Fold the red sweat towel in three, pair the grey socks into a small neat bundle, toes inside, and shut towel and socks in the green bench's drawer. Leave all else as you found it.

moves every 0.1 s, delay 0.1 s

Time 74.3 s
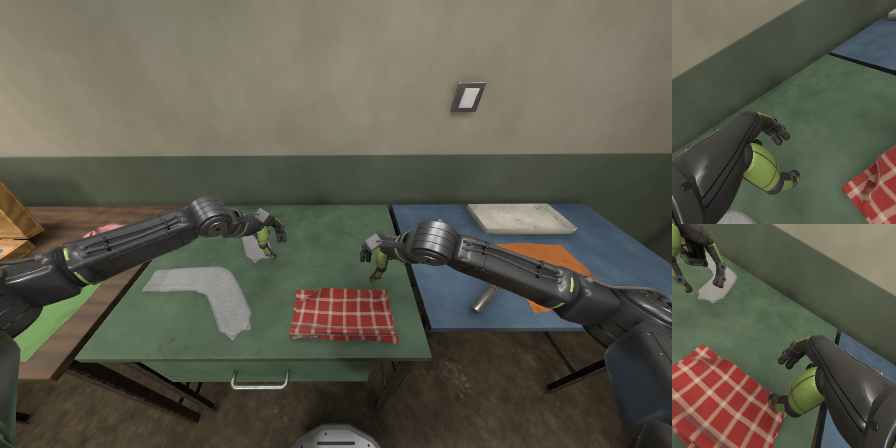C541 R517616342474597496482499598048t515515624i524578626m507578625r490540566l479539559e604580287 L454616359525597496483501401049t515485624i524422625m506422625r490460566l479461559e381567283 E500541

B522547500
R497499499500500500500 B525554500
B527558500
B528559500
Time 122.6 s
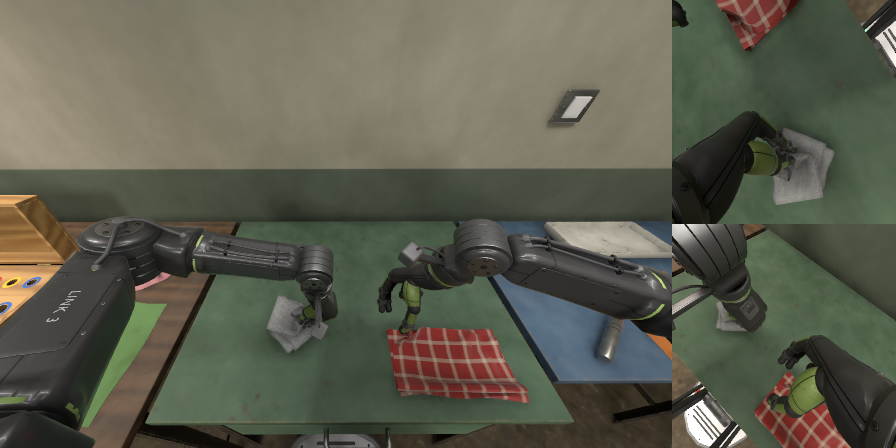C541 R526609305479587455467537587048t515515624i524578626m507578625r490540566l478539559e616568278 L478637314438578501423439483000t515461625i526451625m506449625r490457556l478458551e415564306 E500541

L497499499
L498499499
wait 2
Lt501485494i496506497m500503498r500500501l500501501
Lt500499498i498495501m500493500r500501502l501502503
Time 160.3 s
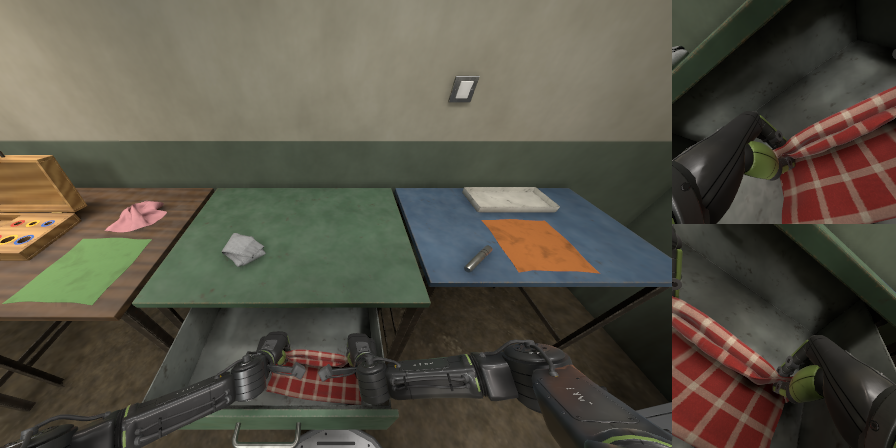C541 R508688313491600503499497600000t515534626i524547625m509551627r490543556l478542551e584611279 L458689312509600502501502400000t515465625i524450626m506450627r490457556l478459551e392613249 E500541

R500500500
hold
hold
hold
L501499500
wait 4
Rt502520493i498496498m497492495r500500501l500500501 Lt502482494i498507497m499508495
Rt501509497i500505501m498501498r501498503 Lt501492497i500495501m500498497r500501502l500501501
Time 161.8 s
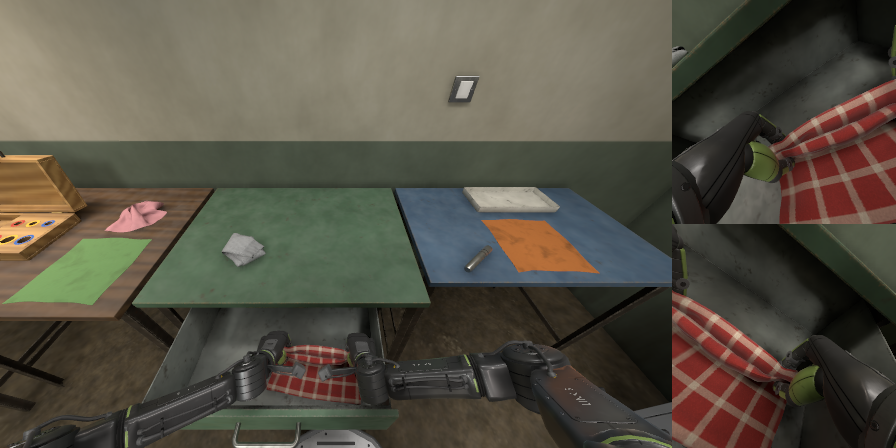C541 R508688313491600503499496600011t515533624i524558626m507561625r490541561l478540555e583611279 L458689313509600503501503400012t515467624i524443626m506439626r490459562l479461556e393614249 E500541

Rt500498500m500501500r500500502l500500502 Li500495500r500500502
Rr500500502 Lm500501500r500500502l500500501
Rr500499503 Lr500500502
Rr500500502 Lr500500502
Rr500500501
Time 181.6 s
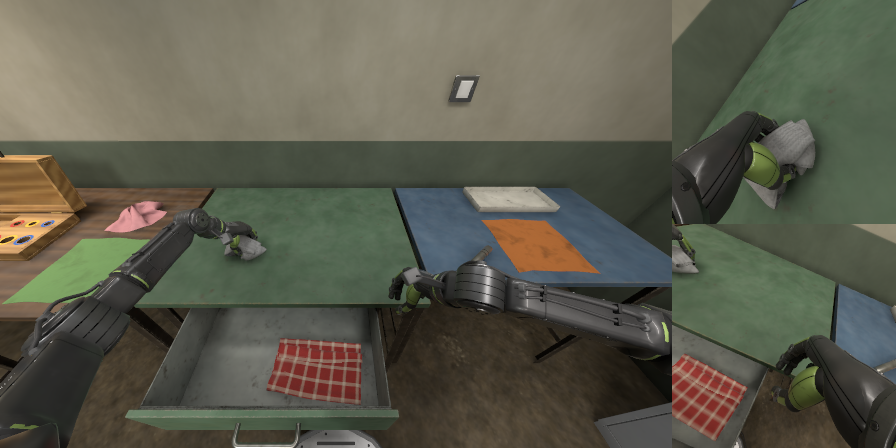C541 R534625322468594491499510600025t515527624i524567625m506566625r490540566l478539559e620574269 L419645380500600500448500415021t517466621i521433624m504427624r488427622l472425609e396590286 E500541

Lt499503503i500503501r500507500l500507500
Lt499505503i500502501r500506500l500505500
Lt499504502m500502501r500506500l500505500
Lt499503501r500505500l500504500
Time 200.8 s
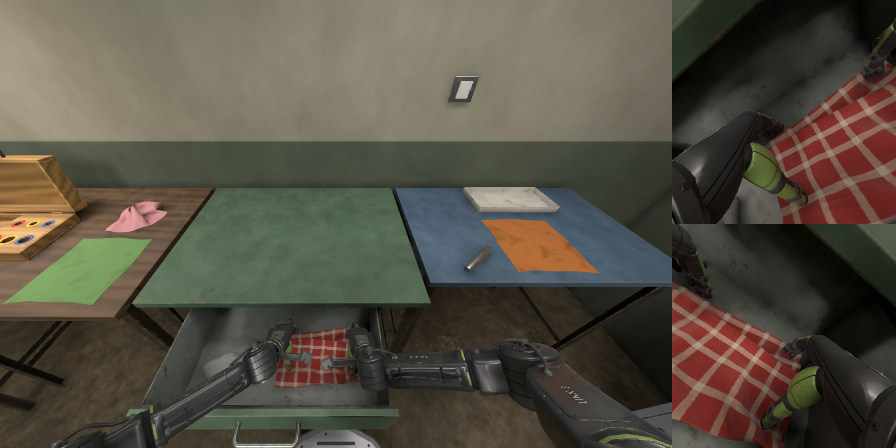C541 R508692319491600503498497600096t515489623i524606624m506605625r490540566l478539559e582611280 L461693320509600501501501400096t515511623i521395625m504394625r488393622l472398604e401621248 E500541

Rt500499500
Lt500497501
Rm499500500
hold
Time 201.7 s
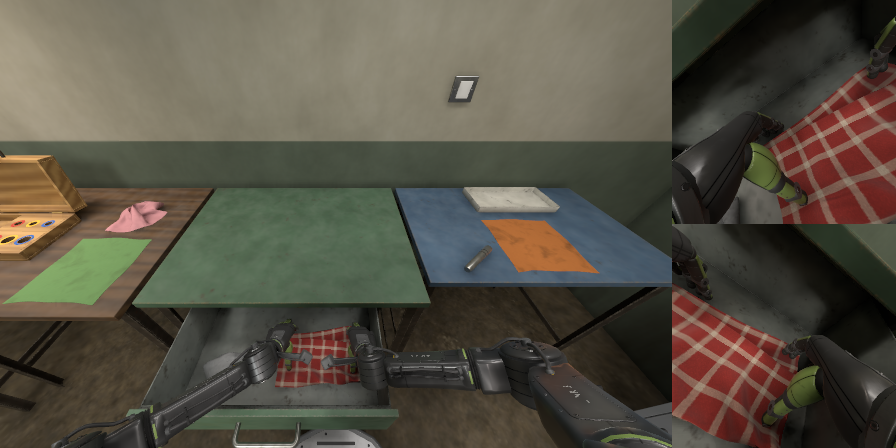C541 R509690319491600502499497600088t514494624i524596625m506599625r490540566l478539559e583611281 L461693320509600501501501400096t515512623i521395625m504394625r488393622l472398604e401621248 E500541

R492486496t500507500i500487500m500488500 L498501498
R490492495500501499500t501501498i500488500m500488500 L496501498
R490495494t500501498i500488500m500488500 L493501497
R492496495t500510500i500495500m500488500e494501504 L491501496t500497500
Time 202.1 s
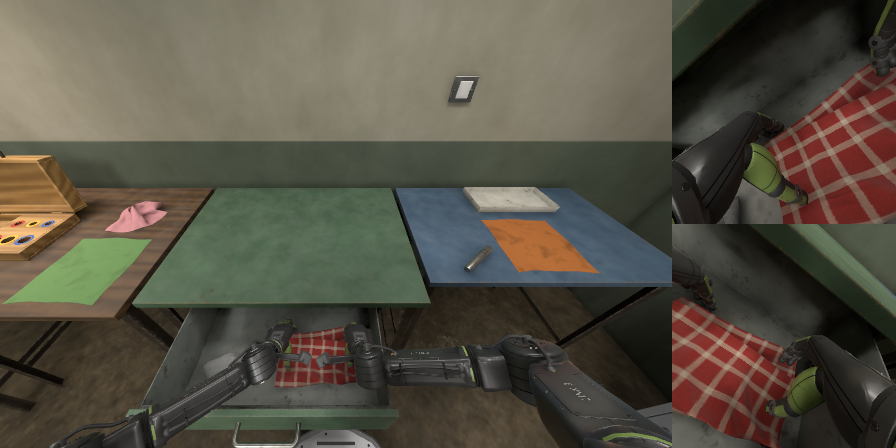C541 R506684318491600502499498600060t515506625i524579625m506584625r490540566l478539559e582610282 L460693320509600501501501400096t516511623i521395625m504394625r488393622l472398604e400620247 E500541

R496498497t500512500i500496500m500495500 L490501496
R498499499t500511500i500498500m500495500 L490501496
Rt500499500m500499500 L490501496t498498500
Rt500505499i499495499m500494499r500500499l501500499 L489501495
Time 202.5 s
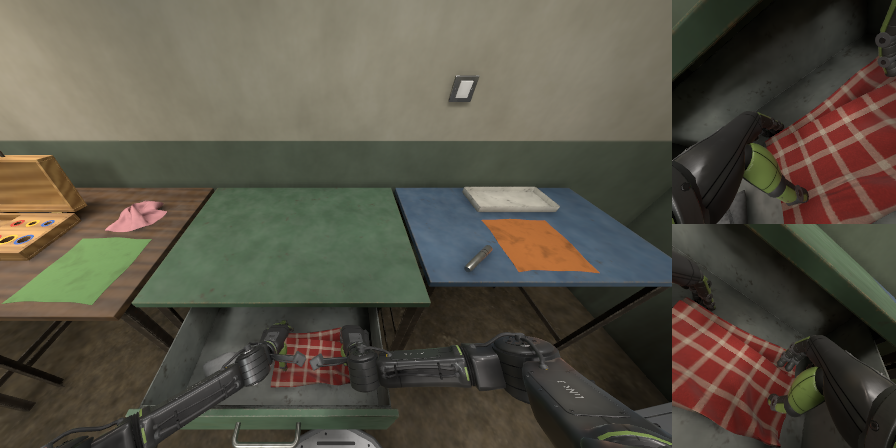C541 R503683316492600502500498600042t515516625i524572625m506574625r490540566l478539559e580610283 L457693319509600501501501400096t517509623i521395625m504394625r488393622l472398603e398619246 E500541

Rt500504500i500499500m500499500r500500501l501500500 L489501495t497498501
Rt500505500i500501500 L490501495
Rt500503500i500501500m500499500r500500501 L492501496
Rt501509498i500496499m500496499r499500498l500500498 L495501497t497499500
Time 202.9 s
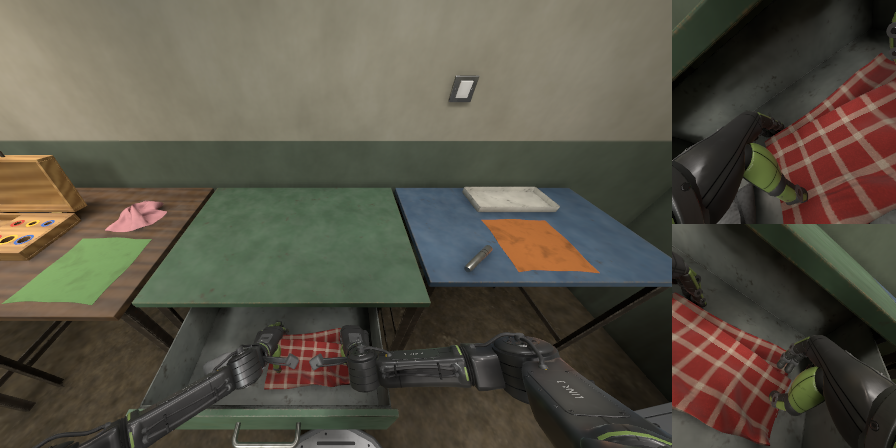C541 R503683316492600502500498600035t515520624i524570625m506571625r491540566l479539559e580610283 L453693317509600501501501400096t516509623i521395625m504394625r488393622l472398603e395617244 E500541

Rt500501500i500501500m500501500r499500500l500499500 L497502498
hold
Rt499497501r500500501l500500501
hold
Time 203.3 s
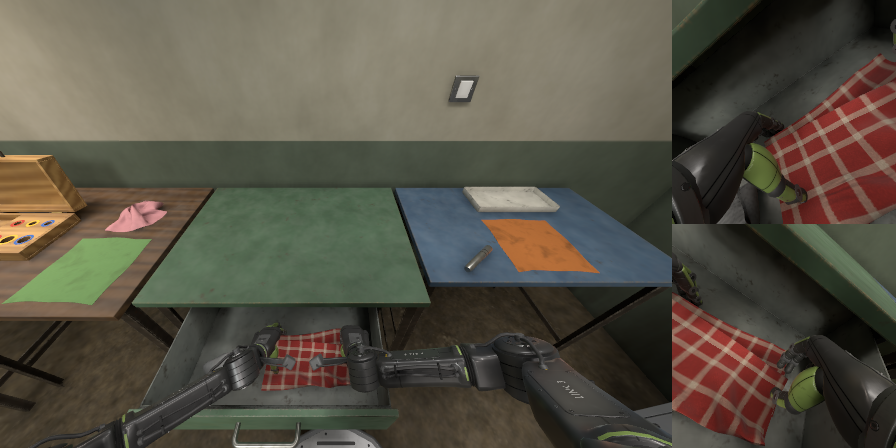C541 R503683316492600502500498600032t515523624i524570625m506571625r490540566l479539559e580610283 L451693317509600501501501400096t515509623i521395625m504394625r488393622l472398603e394616244 E500541

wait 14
Lm499500501
hold
hold
hold
hold
hold
Lt499498500m500500499
hold
hold
Lt499499500
L499501499
Lt499498501
hold
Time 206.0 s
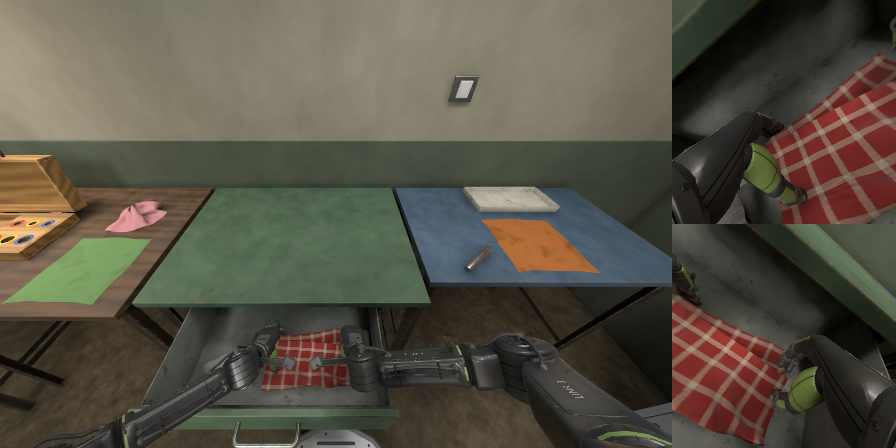C541 R503683316492600502500498600034t515522624i524571625m506572625r490540566l479539559e580610283 L451693317509600501501501400096t516509623i521395625m504394625r488393622l472397603e394616244 E500541

R501500500
R504504502 Lt499499500
R506509504
R506513504500499501500
R505513503
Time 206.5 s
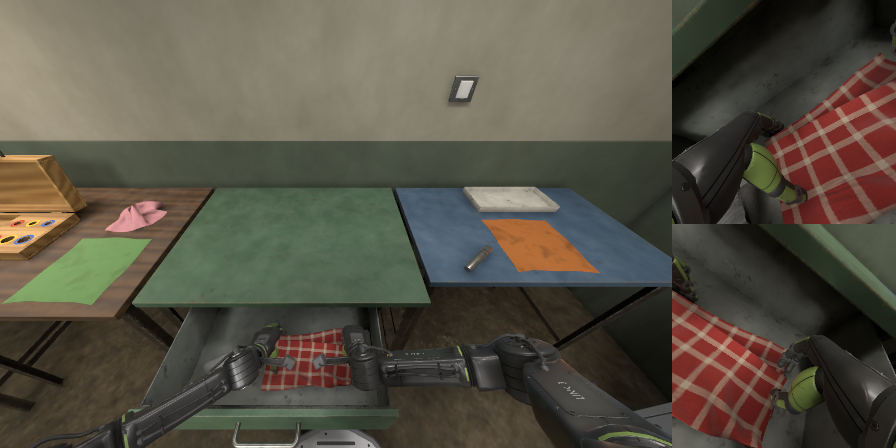C541 R505686318492600502499498600034t515522624i524571625m506572625r490540566l479539559e581611282 L451693317509600501501501400096t516509623i521395625m504394625r488393622l472397603e394616244 E500541

R503511501
R501507500
hold
R500500499
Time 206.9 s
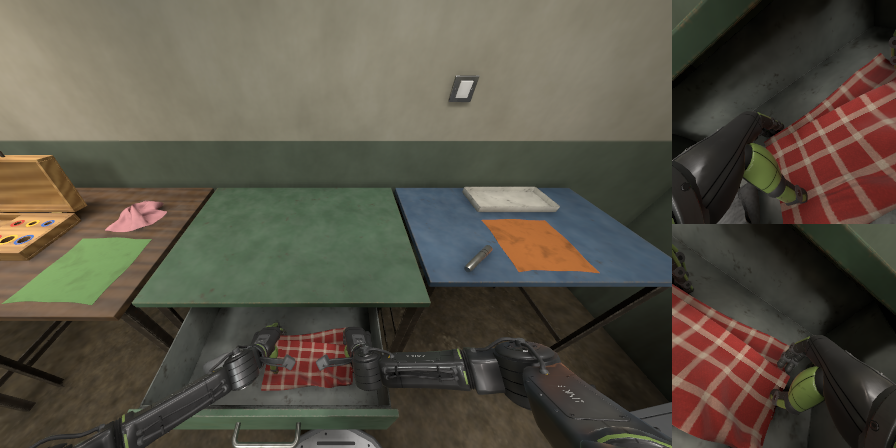C541 R506691318491600502499498600034t515522624i524571625m506572625r490540566l479539559e580612281 L451693317509600501501501400096t516509623i521395625m504394625r488393622l472397603e394616244 E500541

hold
Lt498498500
hold
hold
hold
Lt499498501
hold
hold
Lt499499500
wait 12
R500500501t500506500i500496500m500496500
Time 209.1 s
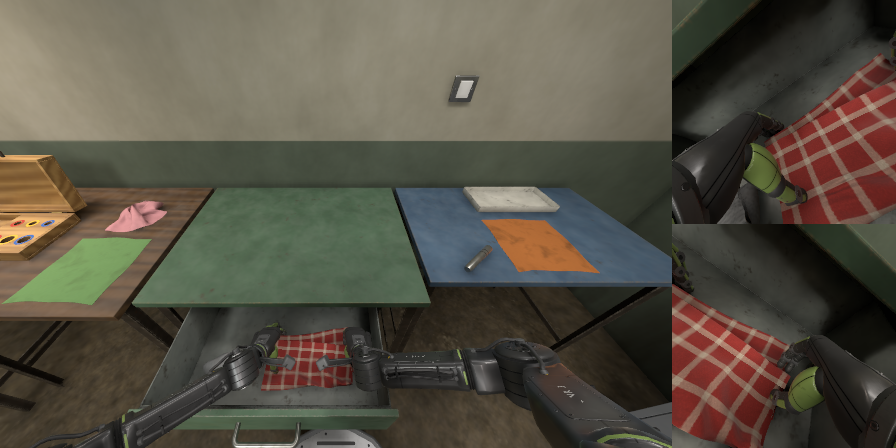C541 R506691318491600502499498600034t515522624i524571625m506572625r490540566l479539559e580612281 L451693317509600501501501400096t516509623i521395625m504394625r488393622l472397603e394616244 E500541

R500501502
R500500503t500505500i500496500m500496500
R501499503t500505500i500496500m500496500
R501499503i500496500m500496500
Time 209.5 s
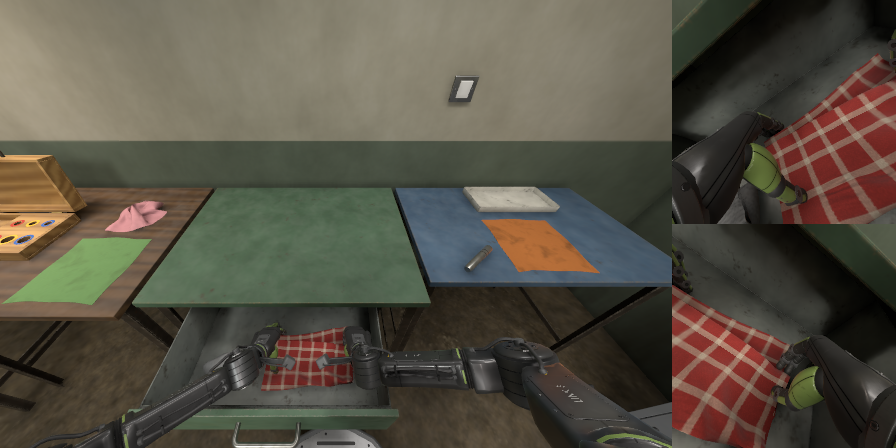C541 R506691319491600502499498600024t515528624i524567625m506567625r490540566l479539559e580612281 L451693317509600501501501400096t516509623i521395625m504394625r488393622l472397603e394616244 E500541

R501499503t500504500i500496500m500496500
R500498503t500505500i500496500m500496500
R500496502i500496500m500496500 Lt498498500
R500495502t500505500i500496500m500496500
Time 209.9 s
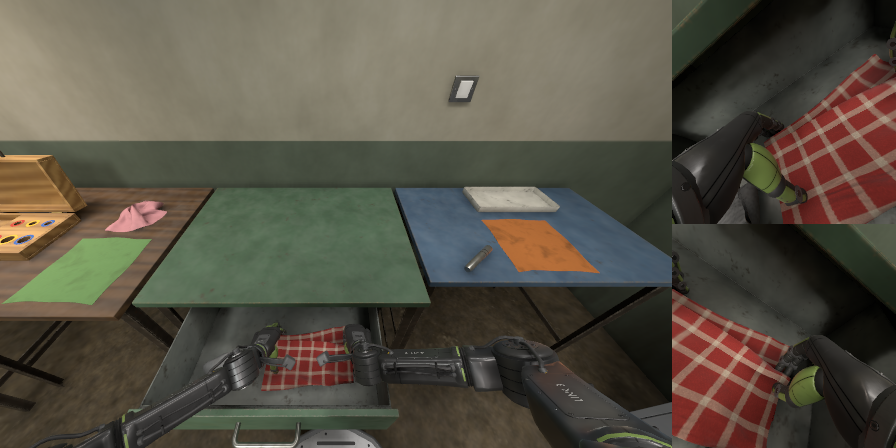C541 R506691321491600502499498600014t515533625i524562625m506562625r490540566l479539559e580612281 L451693317509600501501501400096t516509623i521395625m504394625r488393622l472397603e394616244 E500541

R500495502t500505500i500495500m500496500
R500495502t500505500i500495500m500496500
R500495501t500505500i500495500m500495500e500496504
R501496501t500505500i500495500m500495500
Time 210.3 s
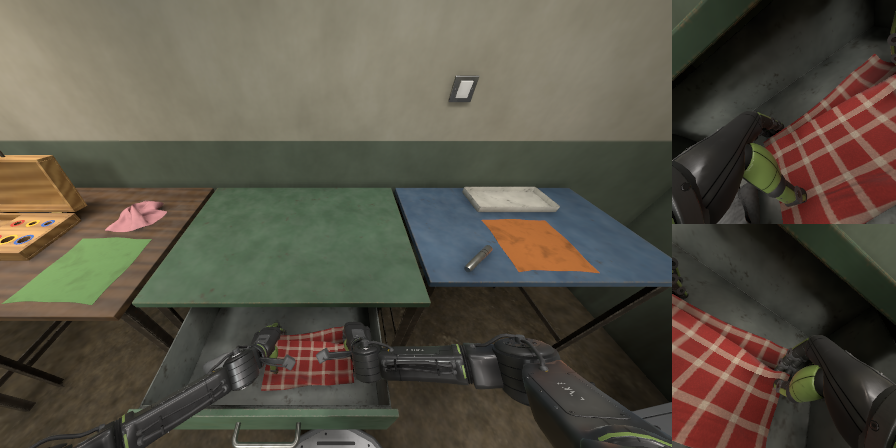C541 R506689322491600502499498600003t515539625i524556625m506557625r490540566l479539559e580611282 L451693317509600501501501400096t515509622i521395625m504394625r488393622l472397603e394616244 E500541

Rt500506500i500495500m500495500
Rt500506500i500494500m500495500 Lt499499501
R500499499t500507499i500493499m500494500
Rt500503498i499493498m500493499
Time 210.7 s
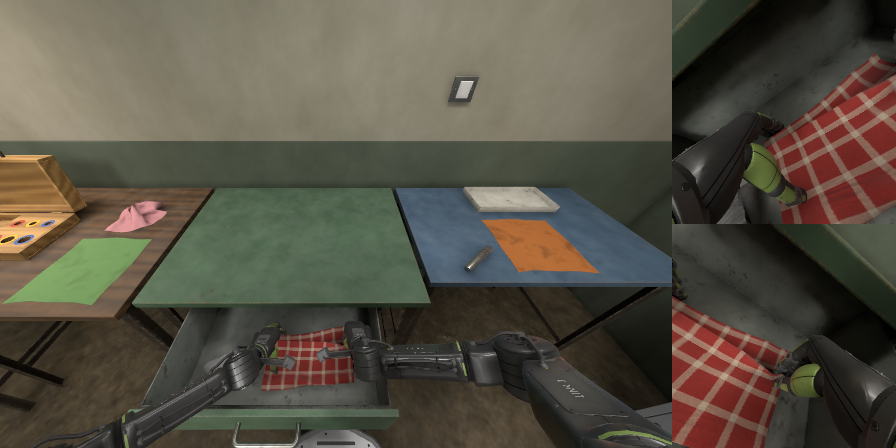C541 R506688322491600502499498600000t515540626i525553626m506553627r490540566l479539559e580610283 L451693317509600501501501400096t515509623i521395625m504394625r488393622l472397603e394616244 E500541

Rt500512497i498495498m500496497
Rt501519495i497494498m499494496r500501498l500500498
Rt502525492i497492497m499492495r500500497
Rr500500497l501500497
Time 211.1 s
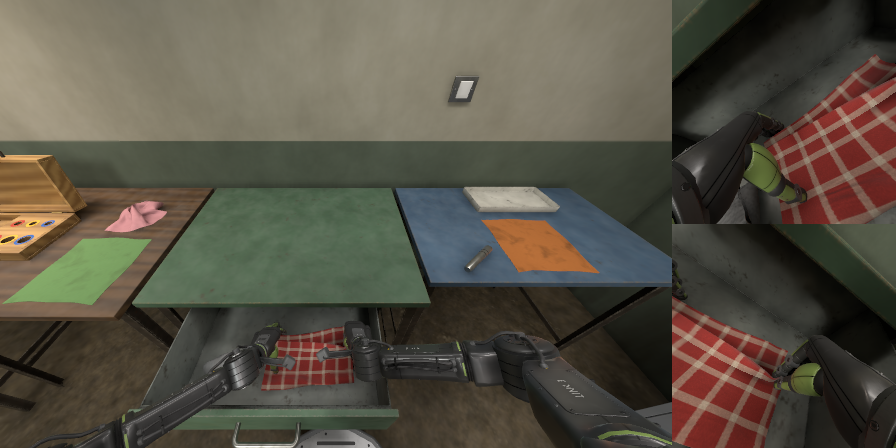C541 R506688322491600502499498600000t514540626i524550626m506552626r490540565l478539558e580610283 L451693317509600501501501400096t515509623i521395625m504394625r488393622l472397603e394616244 E500541

Rr500500497
Rr500500497l501501498 Lt500499500
Rr500500497l501501498
Rr500500497l500500498
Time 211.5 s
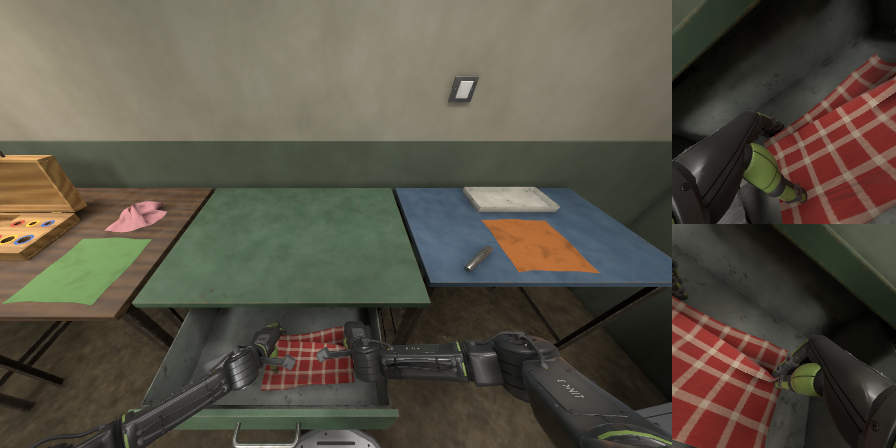C541 R506688322491600502499498600000t514540626i524550626m507552627r490540561l479540555e580610283 L451693317509600501501501400096t515509623i521395625m504394625r488393622l472397603e394616244 E500541

Rl500500498
Rr500501497l500500498
Rl500501498
hold
Rr500501499l500501499
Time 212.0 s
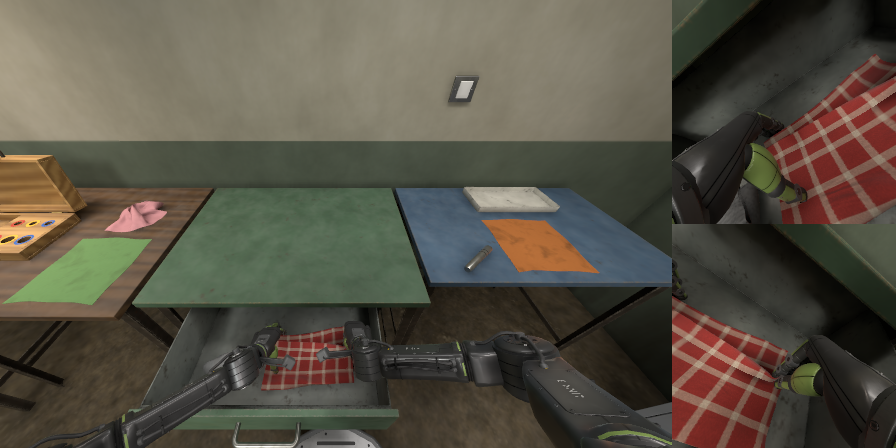C541 R506688322491600502499498600000t514540626i524550626m507552627r490541557l478541552e580610283 L451693317509600501500501400096t516508623i521395625m504394625r488393622l472397603e394616244 E500541

Rl500501499
Rr500501499
Rr499501499
Rr499501499
hold
Rr500501500
hold
hold
hold
hold
hold
hold
hold
hold
hold
Lt499499500
hold
hold
hold
hold
Lt499499500
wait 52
R500497500
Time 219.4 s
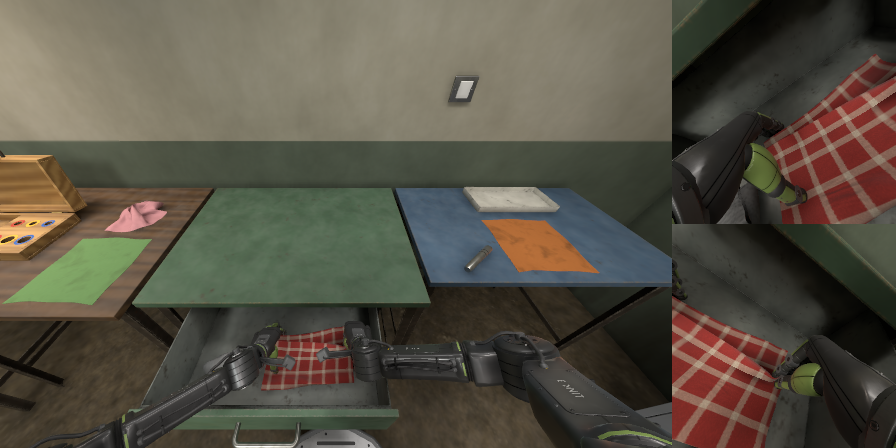C541 R506688322491600502499498600000t514540626i524550626m507552627r490543556l478542551e580610283 L451693317509600501501501400096t515509623i521395625m504394625r488393622l472397603e394616244 E500541

R500495500
R501492502499501500500
R501489503498501500500
R500488505498500500500
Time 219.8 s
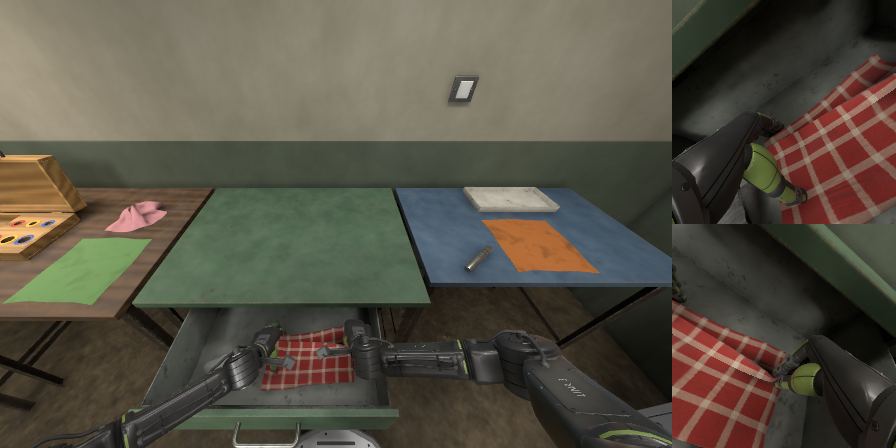C541 R506686323491600501500499600000t514540626i524550626m507552627r490543556l478542551e581610283 L451693317509600501501501400096t515509623i521395625m504394625r488393622l472397603e394616244 E500541

R500489505498500500500
R501491504
R501494503499500500500
R501497502
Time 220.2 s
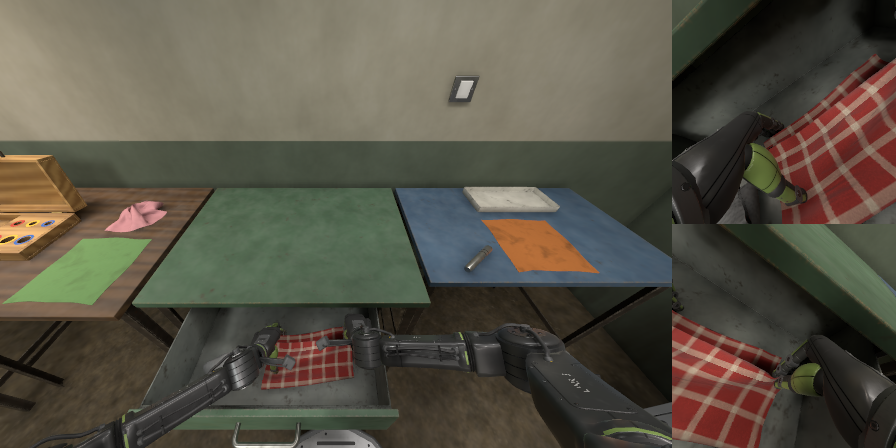C541 R506682324491600499499501600000t514540626i524550626m507552627r490543556l478542551e581607285 L451693317509600501501501400096t515509623i521395625m504394625r488393622l472397603e394616244 E500541

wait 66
Lt500498500
hold
Lt500499500
hold
hold
hold
hold
hold
Lt499499501
hold
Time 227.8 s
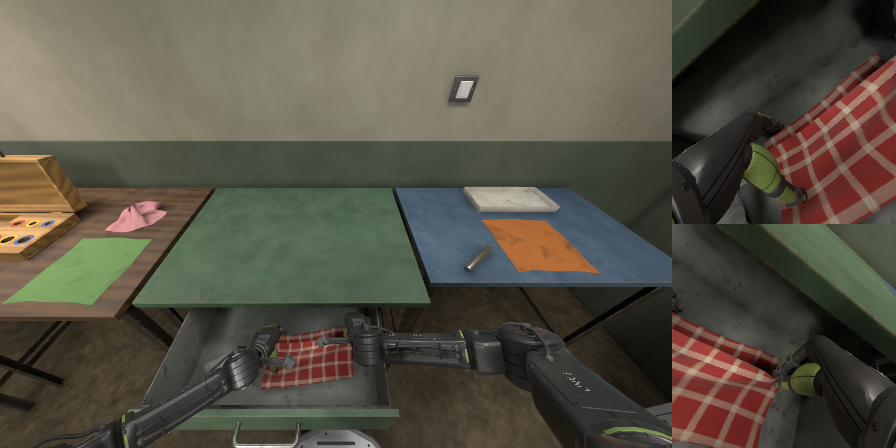C541 R506682325491600498499502600000t514540626i524550626m507552627r490543556l478542551e582607286 L451693317509600501500501400096t516509622i521395625m504393625r488393622l472397603e394616244 E500541

hold
hold
hold
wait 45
L500496498t499488503i500507501m500508501r500507500l500506503
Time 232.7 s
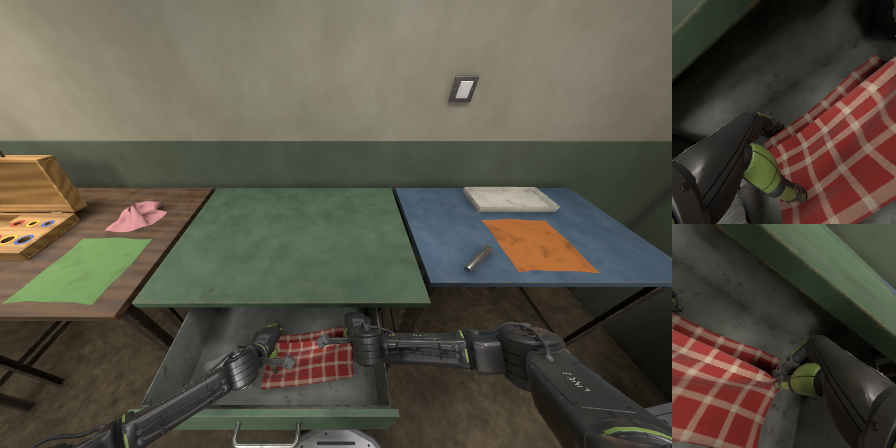C541 R506682325491600498499502600000t514540626i524550626m507552627r490543556l478542551e582607286 L451693317509600501501501400096t516508623i521395625m504393625r488393622l472397603e394616244 E500541

L501490498501501500500t499483502i500512501m500513501r500512500l500510505
R500501500498500500500 L504486499502504499500t500487500i500510500m500512500r500512500l500510505
R500503501496500500500 L508484499503508498500t500494499i500506499m500511500r500512500l500511503
R500505503494500500500 L513487498504512497500t500493499i500507499m500511500r500512500l500511501
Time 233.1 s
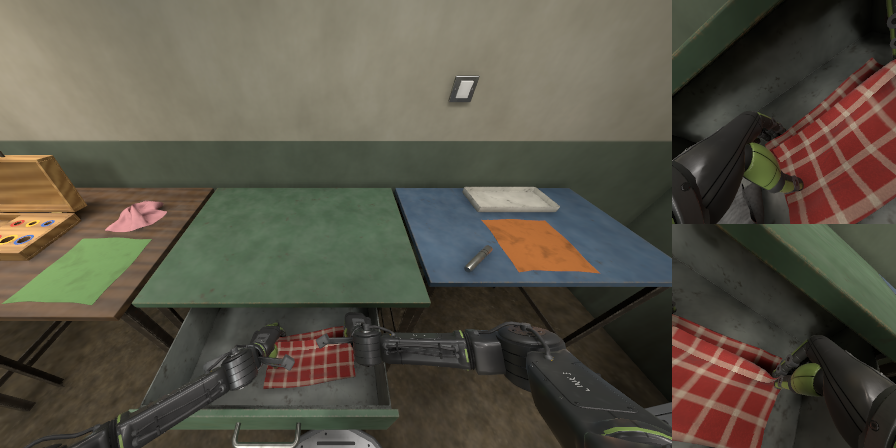C541 R506682325491600497499503600000t514540626i524550626m507552627r490543556l478542551e581607286 L452690317510600502498502400072t515494625i521408626m504405626r488405622l472407608e393615244 E500541

R500507503492500500500 L516492498505514496500t500488500i500510500m500512500r500512500l500513500
R501507503492500500500 L518494499506515496500i500510500m500512500r500512500l500504500
R501506503493500500500e495495507 L518495500505515496500t500497500i500511500m500505500r500505500l500504500
R501505503494500500500 L520497501504512497500t500498500i500504500m500506500r500505500
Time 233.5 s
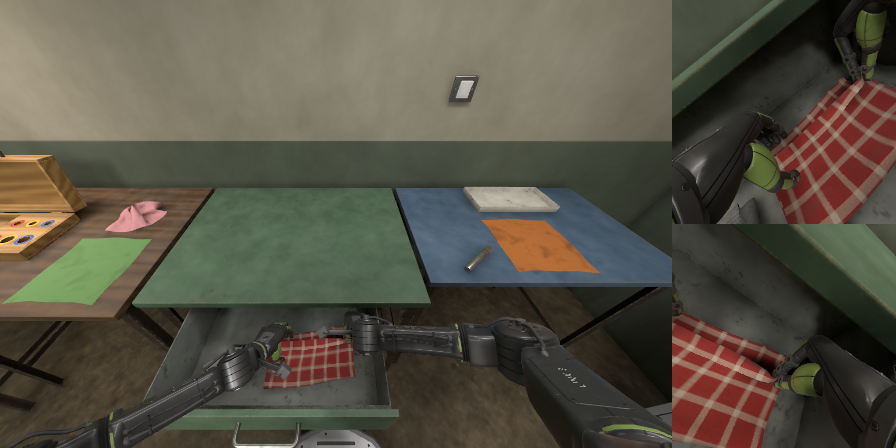C541 R506686326492599487499513599000t514540626i524550626m507552627r490543556l478542551e580606287 L458686317515599507479510403050t515483625i521418626m504420626r488420622l472421609e390613245 E500541

R500504502494500500500 L522499502504510497500i500505500r500503500
R500503501495500500500 L524501502503508498500t500494499i500503499m500503499
R500502501496500500500 L524500503503507498500t500500499i500501500m500501500e509504513
R500502500497500500500 L519500502502506498500t500501500i500501500e507502512
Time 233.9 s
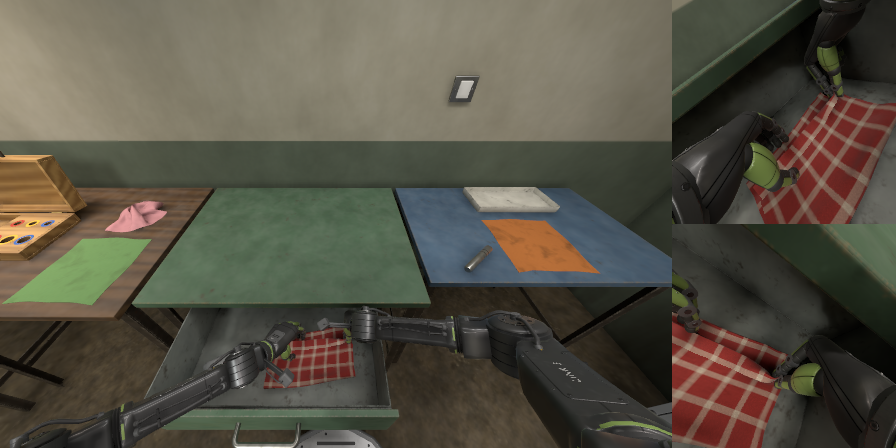C541 R506688327492597478500522598000t514540626i524550626m507552627r490543556l478542551e577605290 L468686318521597509464516408041t515481624i521425625m504425625r488425622l472423609e392614248 E500541

R501501500498500500500 L513500501501504499500t500502500
L506500500501502500500
hold
hold
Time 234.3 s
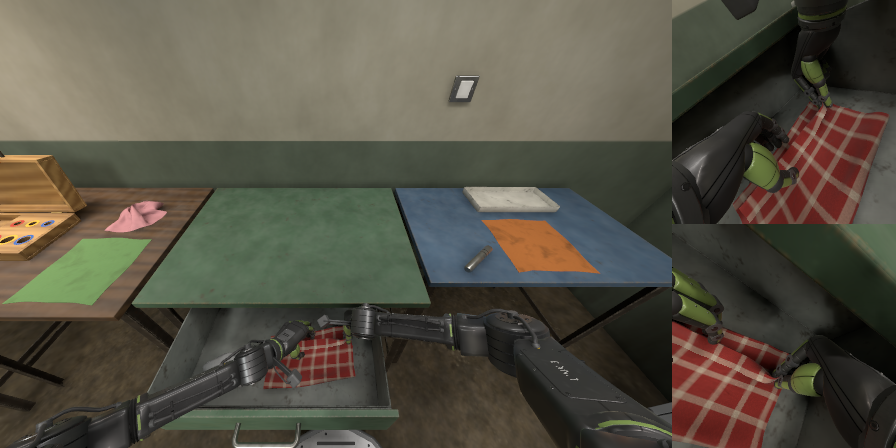C541 R506689327492596475500525597000t514540626i524550626m507552627r490543556l478542551e577604290 L474686319523597510459519411041t515481624i521426626m504425626r488425622l472423609e395615251 E500541

hold
hold
R501501502503499501500t502519494i498494498m499493496l500500501 L495496497
R501502503506499501500t502504498i500505500m500504498r500498504 L487492494499499500500
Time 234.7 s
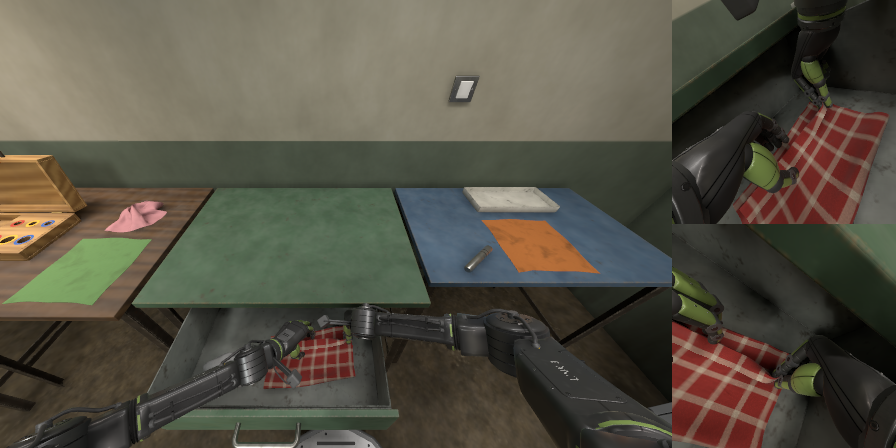C541 R506689327492597475499525597000t514540626i524550626m507552627r490543556l478542551e577604290 L473686318523597510459519411041t515481624i521426626m504425626r488425622l472423609e395615251 E500541

R501502503507500500500t501486499i501516501m500516499r500497508l501499504 L476486490498497499500
R499500503508500500500t501481499i501521500m500518499r500499505l501498505 L467481486498495499500
R499499503509500500500t501480499i500518499m500515500r500500503 L461477485499494500500
R499499502509500500500t500490499i499510498m500507500r500500502 L461473485499494500500
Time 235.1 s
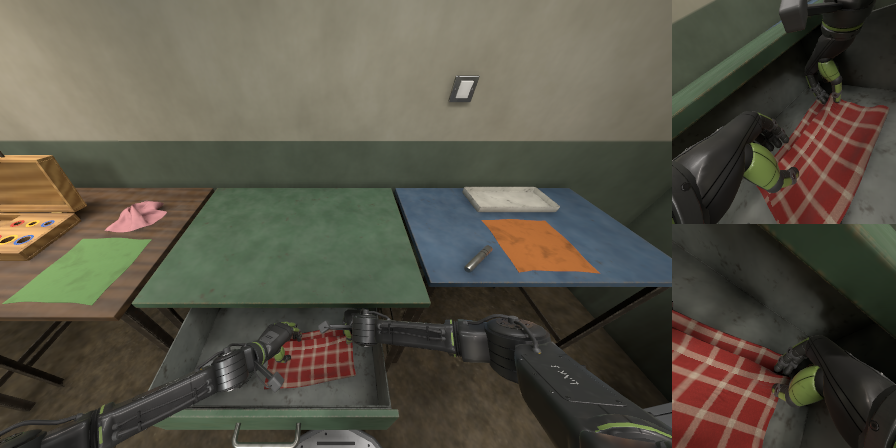C541 R506690329491599486499514599025t515527625i525566626m506569625r490541562l479540556e577606288 L462680314523597509464518408041t515481624i521426626m504425626r488425622l472423609e387609247 E500541

R500499503508500500500m500502500l500500502 L463469487500493500500
R500499504508500500500r500500502 L465465489502492500500
R500499503508500500500r500500502l500500502 L467462491503492501500
R500499503509500500500e499503497 L468460491503491501500e478459486
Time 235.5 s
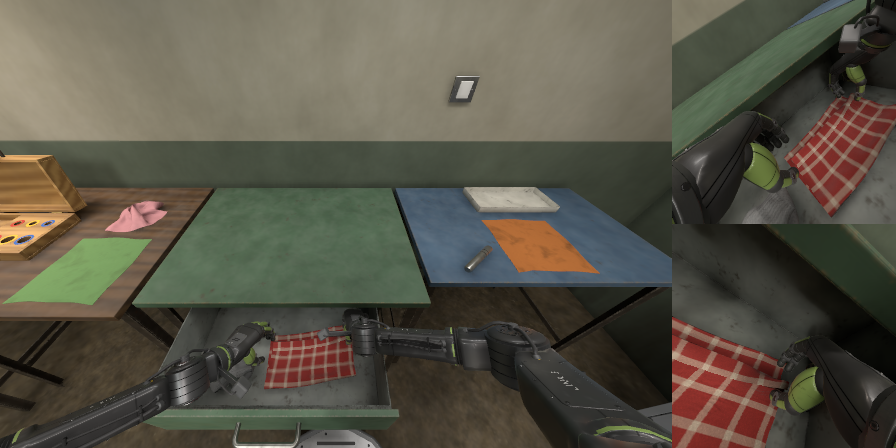C541 R506690331492600498498502600037t515521624i524573625m506573625r490541565l478540558e577608286 L446666309522597513474519405041t515481624i521426626m504425626r488425622l472423609e375596237 E500541

R500499503509500500500 L468461490504490501500
R499498503508500501500l501499501 L467464489505490501500
R496499500505500502500 L466470484506491501500
R492499499502500503500 L465475479508491501500
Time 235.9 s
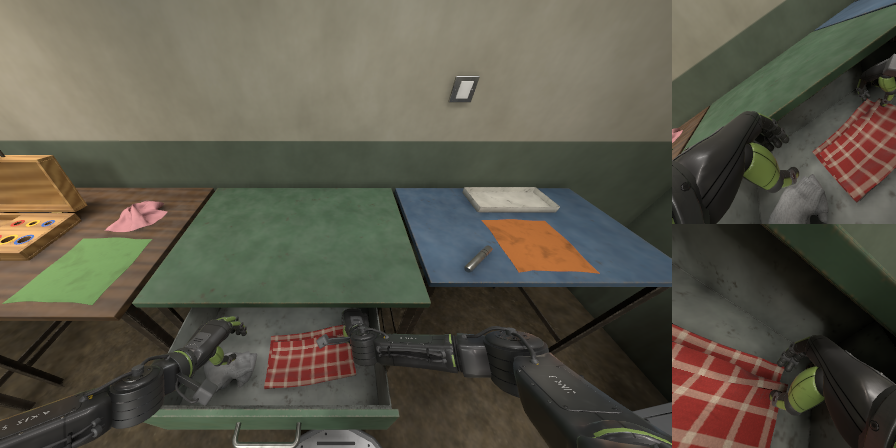C541 R505689333491599509498490600037t515521624i524573625m506573625r490540566l479539559e577610285 L431650305518596522487525404041t515481624i521426626m504425626r488425622l472423609e366577231 E500541

R487499499501500505500 L466480475509492500500
R483499499501499507500 L469483475510492499500
R481500499501499507500 L475487480508494499500
R481500498501500506500e489504500 L483492486506496499500
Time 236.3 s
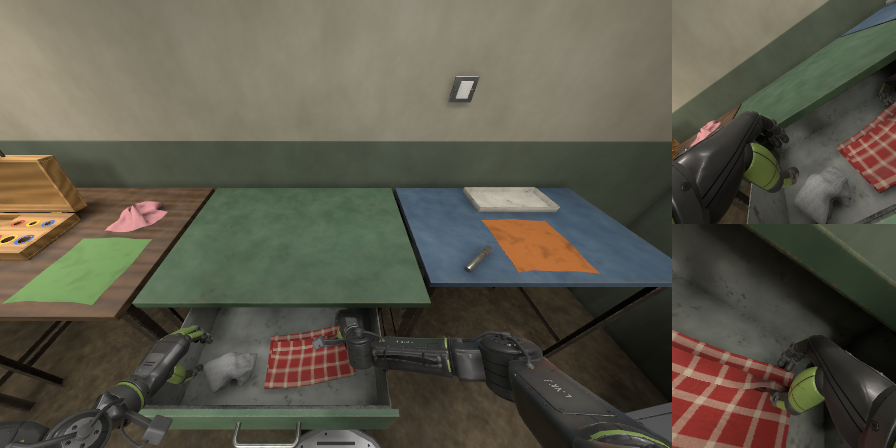C541 R499689333483598511498489599037t515521624i524573625m506573625r490540566l479539560e575612283 L418642296515592536498537407041t515481624i521426626m504425626r488425622l472423609e364550239 E500541

R480499498501500506500 L490496492
R481499498501499506500 L496499496
R481499498501499505500
R482499497501499505500
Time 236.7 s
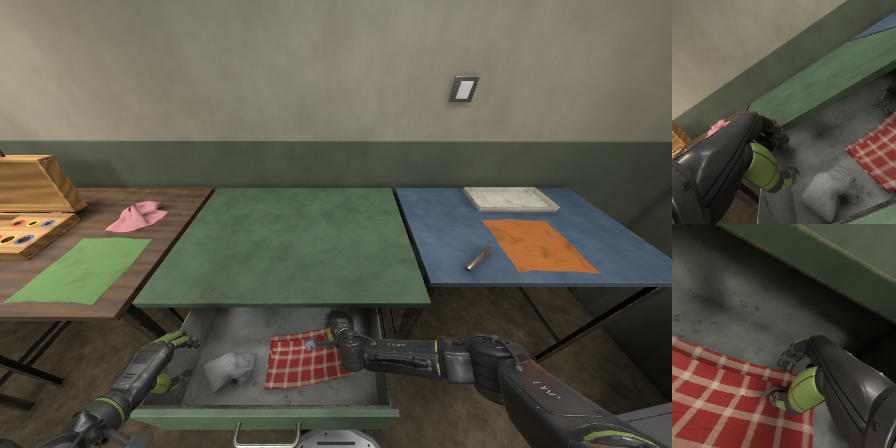C541 R490690332475596512499488599037t515521624i524573625m506573625r490540566l479539560e571614283 L414641293515590540501541409041t515481624i521426625m504425626r488425622l472423609e364546242 E500541

R484499498501499505500
R488499499501500504500
R494499499
hold
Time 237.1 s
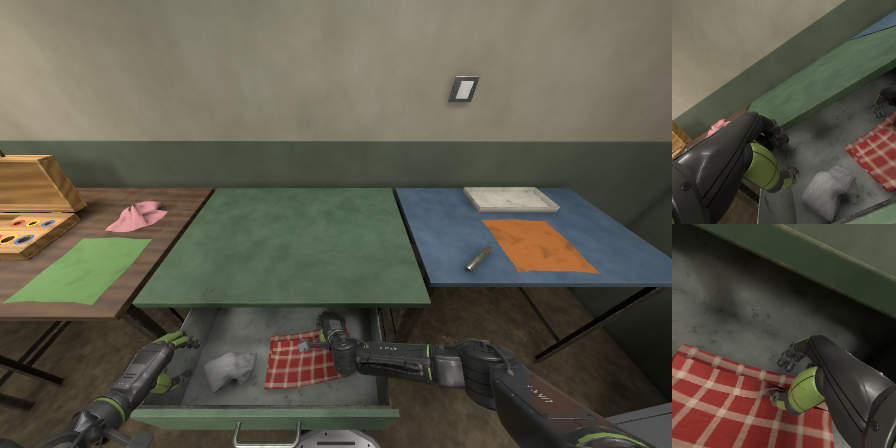C541 R483689332469594513499486599037t515521624i524573625m506573625r490540566l479539560e567616282 L414641293515590540501540409041t515481624i521426626m504425626r488425622l472423609e364546242 E500541

R500499499
hold
R501499500
R502498503500500499500
R504496508500500498500
R507496510500500497500e500493509
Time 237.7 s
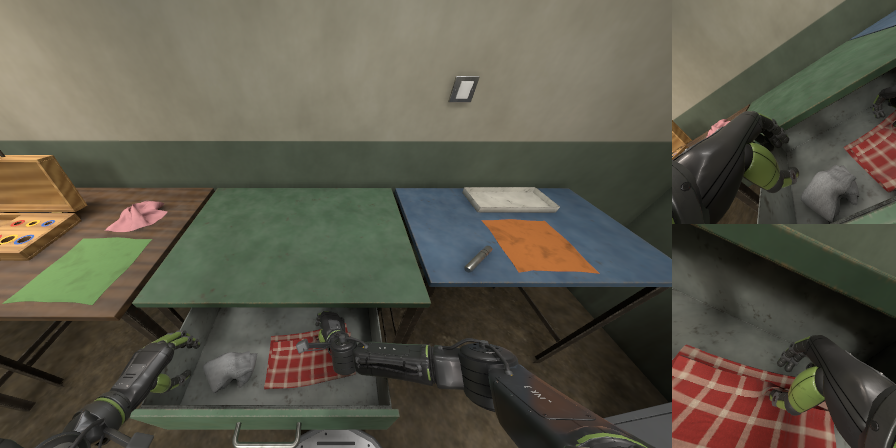C541 R483689332470594513499486599037t515521624i524573625m506573625r490540566l479539560e566616282 L414641293515590540501540409041t515481624i521426625m504425626r488425622l472423609e364546242 E500541

R511496511500501496500
R515497510500501495500
R517497507500501495500
R518497506500501496500
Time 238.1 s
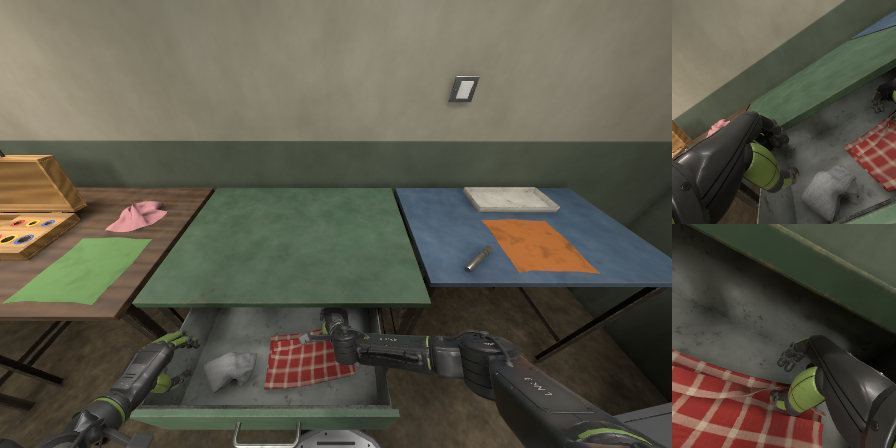C541 R487688337475596513499487599037t515521624i524573625m506573625r490540566l479539560e567614285 L414641293515590540501540409041t515481624i521426626m504425626r488425622l472423609e365546242 E500541

R518498505500500496500
R518499506500500496500
R517500505500501496500e506494504
R516500505501501496500
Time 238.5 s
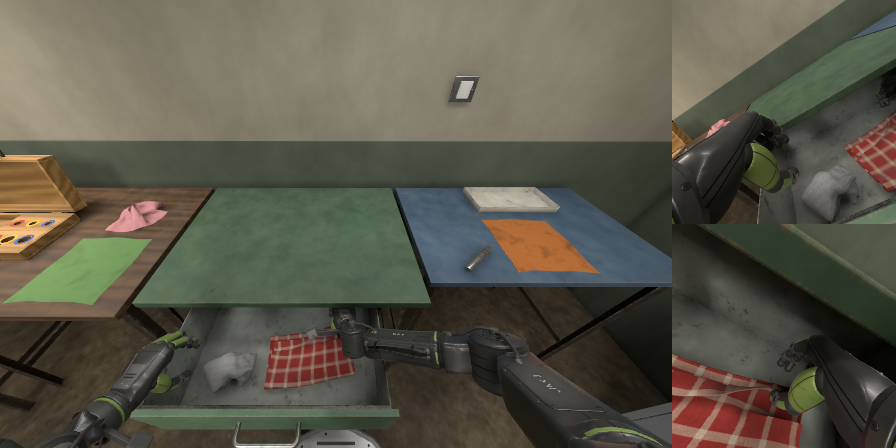C541 R495688340481597513498487599037t515521624i524573625m506573625r490540566l479539560e571612286 L414641293515590540501540409041t515481624i521426626m504425626r488425622l472423609e364546242 E500541

R512499503
R507499501500500499500
hold
hold
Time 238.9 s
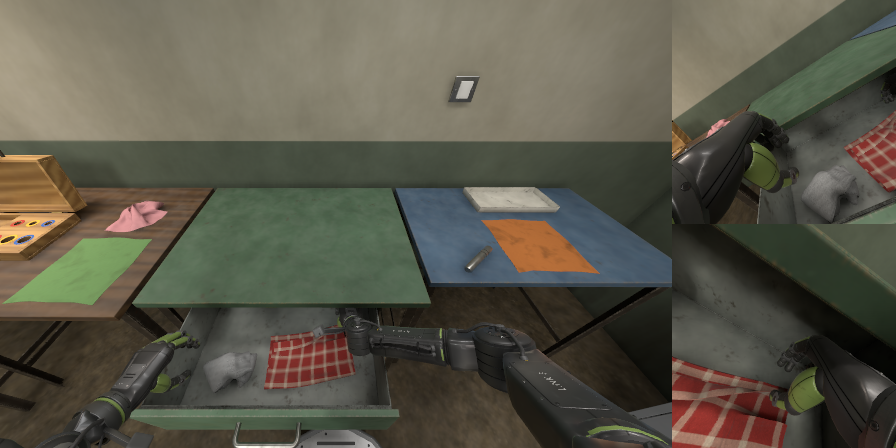C541 R500688341485598514499486599037t515521624i524573625m506573625r490540566l479539560e573610286 L414641293515590540501540409041t515481624i521426626m504425626r488425622l472423609e364546242 E500541

hold
R495500497500500501500
R489500495501500502500
R484501493502499504500
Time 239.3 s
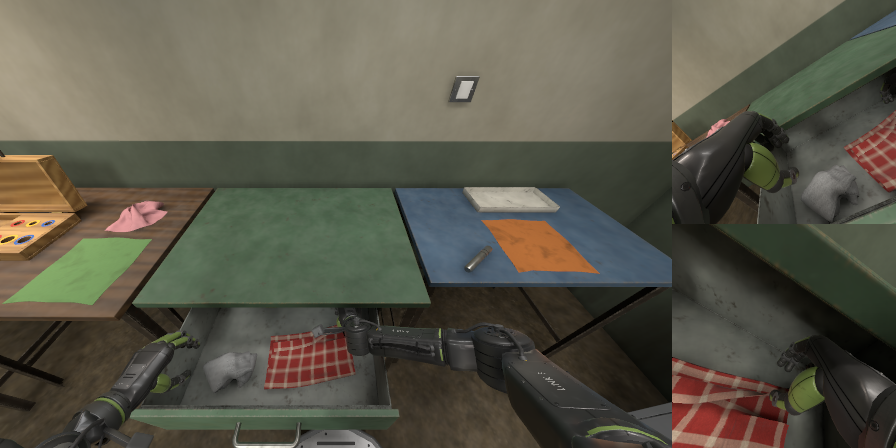C541 R498688341484598513499486599037t515521624i524573625m506573625r490540566l479539560e572610286 L414641293515590540501540409041t515481624i521426625m504425626r488425622l472423609e364546242 E500541

R482501492501499505500
R480501492501499506500
R479500492501499506500e489505498
R479500492500500505500
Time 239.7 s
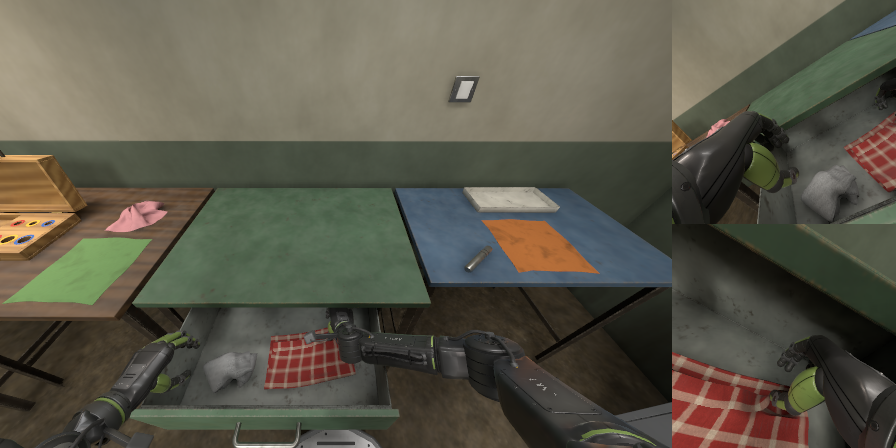C541 R490689338477596515499485599037t515521624i524573625m506573625r490540566l479539560e569614284 L414641293515590540501540409041t515481624i521426626m504425626r488425622l472423609e364546242 E500541

R480499494500500505500
R480499494500499505500
R479499495500499504500
R478499495500499504500
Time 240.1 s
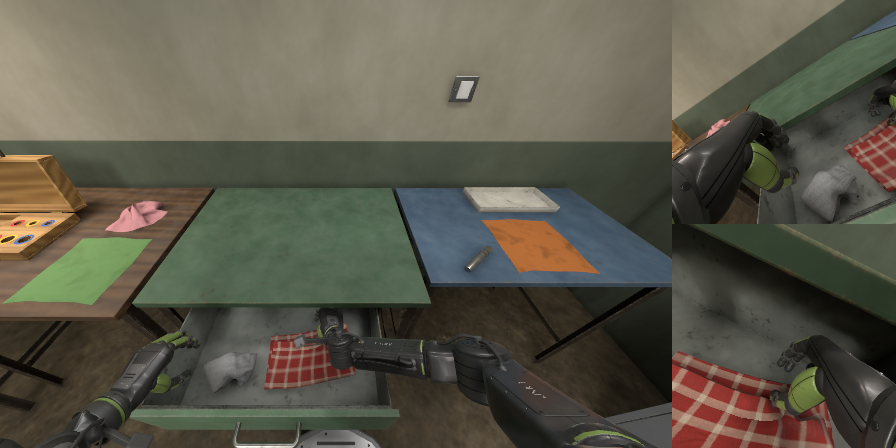C541 R481689335470594514499485599037t515521624i524573625m506573625r490540566l479539560e564616283 L414641293515590540501540409041t515481624i521426626m504425626r488425622l472423609e364546242 E500541

R479499495500500504500e484503499
R480500496500500504500e484502499
R479499496501499504500e483503498
R479499496501499504500e483503497
